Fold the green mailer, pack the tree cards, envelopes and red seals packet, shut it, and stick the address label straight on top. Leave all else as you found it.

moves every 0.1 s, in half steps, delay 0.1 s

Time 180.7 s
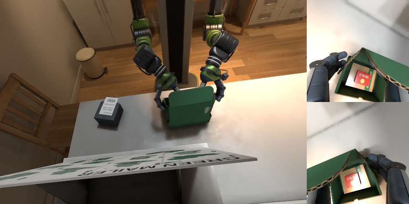C556 R503655342509583444404521516051t500466646i512533646m488536647e470643456 L544655346503583444409479464052t500534646i512467646m488464647e569651461

R507500505502500499500 L493498503501500502500m500507499
Rm500494499
Lm500507499
R500498503
Rm500495499
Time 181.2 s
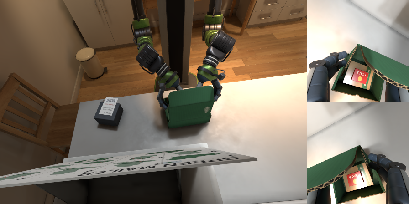C556 R504655342509583445404522516050t500466646i512533646m488534647e470643456 L543655346502583444409479464051t500534646i512467646m488466647e569651461

L498498501m500506499
Rt500504499i500497500m500497499 Lt500496500i500503500m500504499
R500498503500492500500t500506500i500495501m500499500 L498498504501508502500t500495500i500505501m500501500
R499498506502484499500i500495500 L499498506501518502500t500495500i500505500
R498498507504476499500t500505500i500495500m500499500 L501498507504524502500t500495500i500505500m500501500
R499498508504472499500t500506500i500495500m500499500 L499498508504528502500t500495500i500505500m500501500
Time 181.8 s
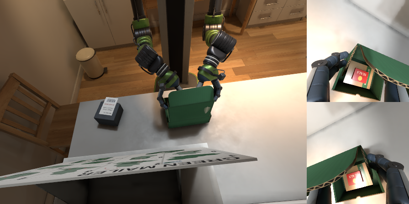C556 R504655343513583446403522511043t500471646i512529647m488534647e469642455 L543655347499583445407478469044t500529646i512471647m488465647e570651460

R499498508504472499500t500506500i500499500 L501498507504528502500t500495500i500505500
R499498508504472499500t500506500 L499498508504528502500t500495500i500501500m500501499
R499498508504472499500t500506500 L501498507504528502500t500495500i500500499
R499498508504472499500t500506500 L498498507504528502500t500495500
R498498507504472499500t500506500i500498500 L499498506504528502500t500495500i500501500
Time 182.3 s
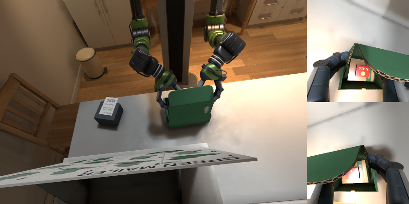C556 R504655344523585452403522492035t500480646i512531647m488535647e467640450 L542655348487585449403478488037t500522646i512471647m488465647e571650456

R499498506504472499500t500506500i500498500 L499498508504526502500t500495500i500501500m500501500
Rt500506500 L499498506503520500500t500495500i500501500m500501500
R501500504502488499500t500506500i500498500 Lt500495500i500501500m500500501
Rt500506499i500498499 Lt500495500i500501500m500501500
Rt500506499i500498499 Lt500495500m500501500
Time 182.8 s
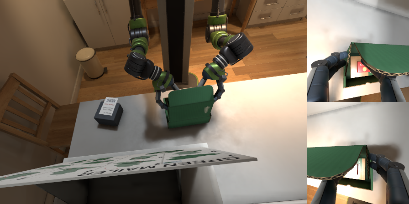C556 R504655345530586458405523478027t500489646i512533647m488535647e466637447 L542655349480586453403477501031t500514646i512468647m488464647e573648453

Rt500503499i500496499m500497499 Lt500495500i500501500m500501500
Rt500510495i500488498m500489498 Lt500494500
Rt500519488i500478495m500480495 Lt500494500
Rt500525482i500471491m500473492 Lt500494497i500507499m500507499
Rt500518487m500480494 Lt500486491i500516496m500516497
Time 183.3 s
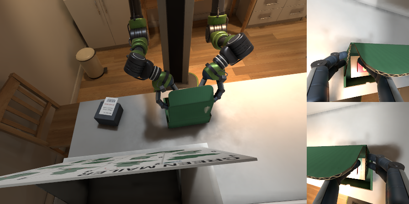C556 R504655345530586458405523478002t500505638i512526646m488523645e466637447 L542655349480586453403478501024t500506646i512467647m488464647e573648453

Rt500515490i500476492m500481494 Lt500477483i500526492m500525493
Rt500515491i500478492 Lt500479484i500527491m500523493
Lt500484489i500527491m500518494
Rt500515490i500477492 Lt500486491i500526492m500517495
Li500525492
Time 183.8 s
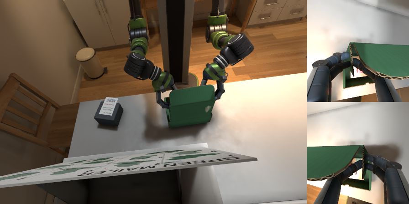C556 R504655345530586458405522478000t500506638i512524645m488522644e466637447 L543655349480586453402478501000t500493637i512474645m488478644e573648453

hold
R505504509493500498500t500511493i500480494m500485496 L498502510493502501500t500489494i500521494m500513497
R505512522480500498500t500507496i500484495m500489497 L505512522480502501500t500493497i500517496m500509498
R505520535466502496500t500505498i500486496m500491498 L507522538466502499500t500495498i500515496m500507498
R504524546458502496500t500504499i500488497m500493499 L505526547458502496500t500496498i500513497m500506499
R502528550453502497500t500503499i500489497m500494499 L501530548454500494500t500497498i500510497m500504499
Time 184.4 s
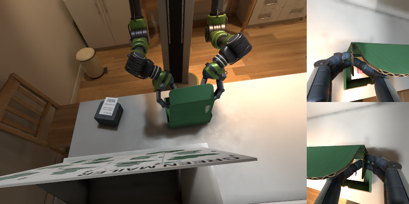C556 R504657348530580448405520476001t500505639i512525646m488522645e466644457 L544657352480580443402479504000t500494639i512476646m488478645e573652464

R499532547453502497500t500503499i500490498m500495499 L497532544454498494500t500497498i500508498m500503499
R500534544453502497500t500502499m500496499 L496534542452498495500t500495498i500509498m500505499
R500538541453502497500i500491498m500497499 L496536539452498495500m500504500
R500540541452502498500t500504498i500489497m500495499 L496540539452498495500i500508498
R500542538452502498500 L496542537452498495500
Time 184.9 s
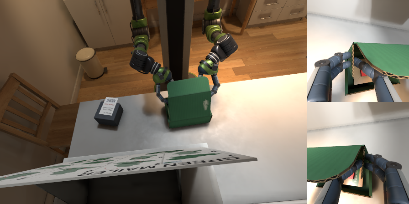C556 R503662356531558424405514472002t500505640i512525646m488522645e465653480 L543662361485558420401486509001t500495640i512477646m488477645e573656489

R501546536452502498500m500496499 L496546534454498494500t500496498
R501546533453502497500i500490498 L497546531452496495500
R499542527459502497500 L497542525459496494500
R499528518 L499528518
Lt500495498
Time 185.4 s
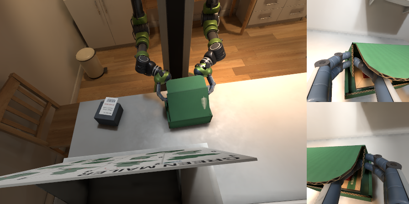C556 R503670362530530409405507470001t500505640i512525646m488522645e464655494 L542670366488530405401493510001t500495640i512476646m488477645e575654504

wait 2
Lt500495497i500509498m500505499
Ri500492499m500497500
Rt500501500i500497500m500499500
R501500502t500499500i500501500m500501500
R498500501t500498500i500502500m500502500 Li500509498
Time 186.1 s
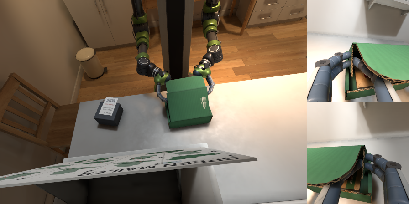C556 R502671363530527409405506470002t500505641i512525647m488523645e464655495 L543671367489528405401494510000t500494641i512477646m488477645e575654505

R496500501t500496500i500503500m500503500 Lt500494497
R494500499t500495501i500503500m500503500
R494500499t500478503i500511499m500512500
R493498503t500470504i500515500m500520500
R491498508t500471503i500510500m500517500
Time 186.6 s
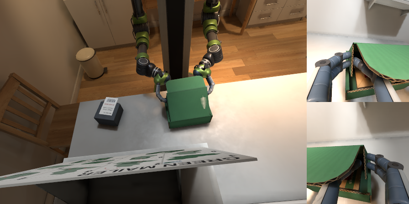C556 R502671363530527409405506470024t500491643i512533646m488532646e464655495 L543671367489528405401494510000t500494641i512477646m488477645e575654505

R487500526t500482502i500503500m500506501
R484504547t500491501i500497500m500497501
R476504563i500494500m500493501
R465502565504500499500t500498500i500494500m500492500
R443498544513498500500m500493500
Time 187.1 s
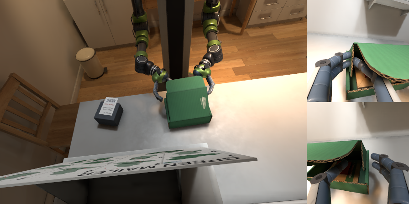C556 R498672370530527409405506470054t500467646i512537647m488539647e464656503 L543671367489528405401494510000t500494641i512477646m488477645e575654505

R421494520526494500500 Lt500493496m500506499
R409494496534492501500
R411494482540490499500i500499500
R432494470543488496500
R456494461545488495500
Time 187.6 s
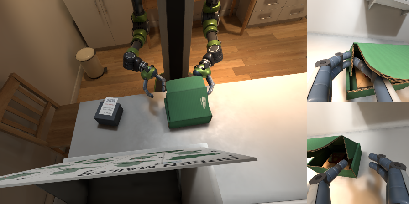C556 R484671373534542416406511468050t500466645i512534647m488534647e463656499 L543671367489528405401494510000t500494641i512477646m488476646e575654504

R475494456545486495500
R485494453545486495500
R488492450546486493500
R493490447545488492500
R499488442544488490500
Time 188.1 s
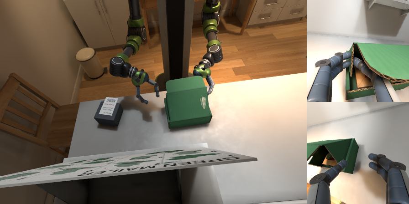C556 R478671363545566440411528465050t500466645i512533647m488534647e456650471 L543671367489528405401494510000t500494641i512477646m488476646e575654505

R507488438544490488500
R512486436544490488500
R514486435544492488500 Lt500493495i500508499
R517486435544492488500
R518486436544492488500
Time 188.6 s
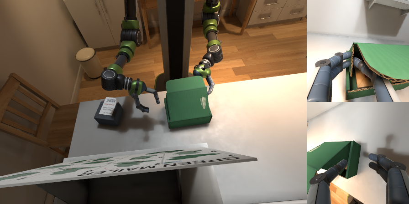C556 R480669350555577467417546470050t500466645i512533647m488534647e452635445 L543671367489528405401494510000t500493641i512477647m488476646e575654505

R529488450538492490500
R546490468532494492500
R567492487526498497500
R581494499522500498500
R589496508518500501500
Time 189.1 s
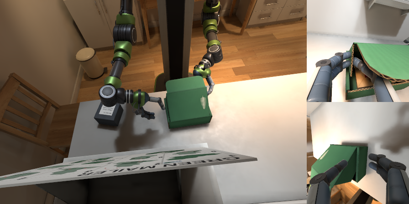C556 R488667342561579490421558480050t500466645i512533647m488534647e454619429 L543671367489528405401494510000t500493640i512477647m488476646e575654505

R587496509517500499500
R564496510
R535496505507500499500
hold
hold
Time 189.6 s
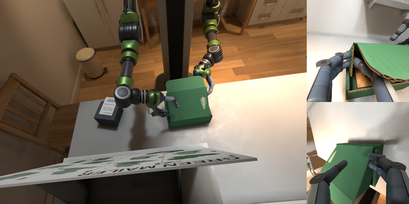C556 R502667343561579498421560486050t500466645i512533647m488534647e459618427 L543671367489528405401494510000t500494641i512477647m488476646e575654505

hold
R500508510 Lt500493496i500506498m500505499
R498516517 L501500502t500497499i500502500m500502500
R500526523 L504500502t500501500i500499500m500499500
R499526524 Lt500502500i500498500m500498500
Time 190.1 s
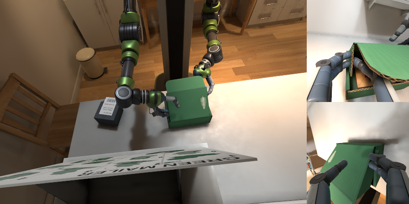C556 R502668344561579498421560486050t500466645i512533647m488534647e459619428 L543671367489528405401494510000t500494641i512477647m488476646e575654505

R500526523500502500500 L506500501t500503500i500497500m500497500
R499526521 L507498502t500504500i500496500m500495500
R501526517 L509498505t500522503i500490500m500488501
R500528516 L509498511t500527503i500490500m500489501
R502528512 L507500528t500527503i500495500m500493501
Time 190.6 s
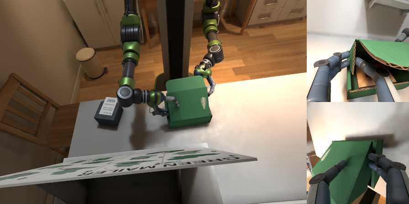C556 R502674348561579497421560487051t500465645i512533647m488534647e459625433 L544672367489528405401494510022t500508643i512469647m488468647e574654505

R501526507 L507502546t500515502i500501500m500499500
L505502563t500507501i500505500m500504500
R503518507t500504500 L505502570i500506499m500506499
Ri500502501m500506502 L504500574m500507500
Rt500506500i500503501m500507502 L504500572t500501500i500502500
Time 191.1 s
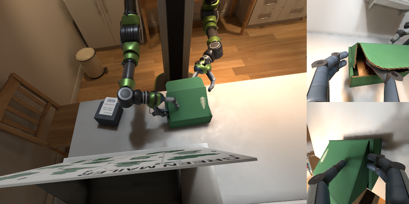C556 R501676349561579497421560486050t500463646i512531646m488528645e459624432 L545672378489528405401494510042t500528646i512471647m488468647e575651517

Rm500508503 L502500553
Rt500507500i500504501m500509503
Rm500510503 Lm500501500
Rt500507499i500505501m500511503
Rm500512503
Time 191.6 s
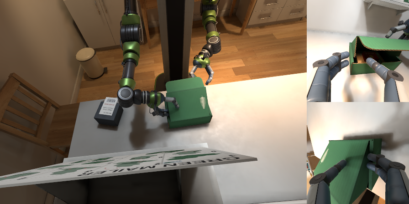C556 R502676349561580497421560486048t500465646i512531646m488529645e459624432 L545672386489528405401494510040t500529646i512472647m488472647e576649523

Rm500513503
Ri500506501
Rm500514503
Ri500506501m500515503
Rt500505499m500516503 L502502499
Ri500507501m500517503
hold
Rm500518503
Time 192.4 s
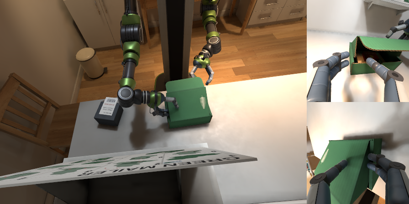C556 R502676349560580497421559487047t500467645i512532646m488529646e459624432 L545672386489528405401494510040t500529646i512472647m488472647e576649523

Ri500507501m500519503
Rt500503500
Rm500520503 L498492507499502493500t500495500i500505500m500506500
Ri500507501m500521503 L495480519500506477500
L492470532501510463500t500495500i500505500
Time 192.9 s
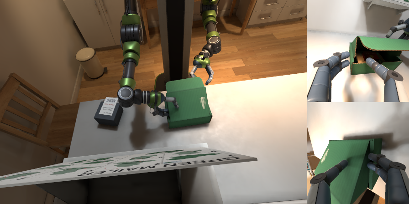C556 R502676349560580497421559487046t500468645i512533647m488530646e459624432 L545671387489528405401498511033t500526646i512475647m488476647e576649524

Rt500502500m500522502 L493466539502512455500t500495500i500505500m500506500
Rt500501500 L492466538503512453500t500495500i500505500m500505500
Rm500523502 L486468534503512453500t500495500i500505500m500506500
Rm500524502 L477472526502510452500t500495500i500506500m500506500
Rt500500499 L468478518502510452500t500495500i500505500m500506500
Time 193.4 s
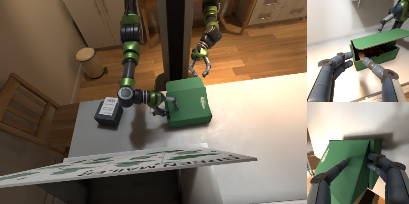C556 R502676349560580497421559487047t500468645i512533647m488530646e459624432 L542665394491533406407530520019t500519646i512482647m488483647e581647527

Rt500499500m500525502 L460482511502512452500t500495500i500506500m500506500
L455484505503512453500t500495500i500506500m500506500
Rm500526501 L453486505503512453500t500495500i500506500m500506500
Rt500499500m500527501 L451488503503510453500t500495500i500506500m500506500
L451488503503510453500t500495500i500506500m500506500
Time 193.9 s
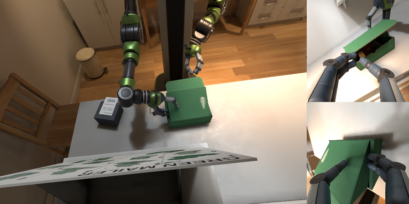C556 R502676349560580497421559486048t500467645i512533647m488530646e459624432 L533662396495538407425559528003t500511646i512490647m488492647e588650517

Rm500528501 L450488502502512452500t500495500i500506500
Rt500499500m500528501 L449490497502512452500t500496498i500504498m500504498
Rm500529501 L445492493503512453500t500486493i500511494m500511494
L442496488503510453500t500477486i500519490m500519490
Rm500530501 L438498483505512452500t500475484i500520489m500520489
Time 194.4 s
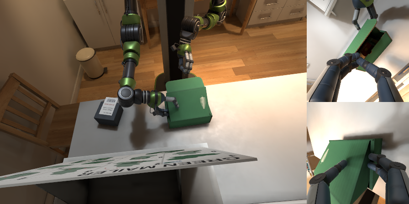C556 R502675349560580497421559486049t500466645i512534647m488531646e459624432 L523660395501540408452580534000t500503643i512498645m488498645e584654501

L436500482505512452500t500483490i500514493m500515492
Rm500531501 L435498480505512452500t500490495i500508496m500509496
Rt500500501 L435500480503512453500t500498499i500502499m500503499
Ri500505501m500532500 L435500480503512453500t500504501i500498501m500498501
L448500483503510462500t500503501i500498501
